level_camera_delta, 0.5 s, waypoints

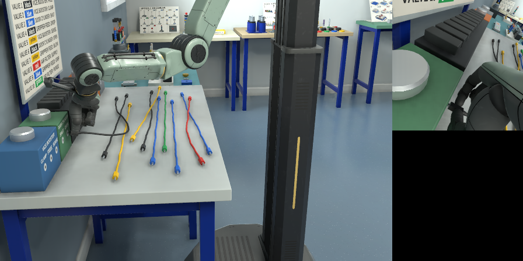R -379 459 1217, -22 97 -8, -11 6 99, 0, tips 23 42 128, 25 68 131, 8 54 76, -13 52 67. Base. Camera 1357, 0 35 94, 100 1 0

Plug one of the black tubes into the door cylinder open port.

R496500500500500500502t500499500i500502500m500500500r500500500
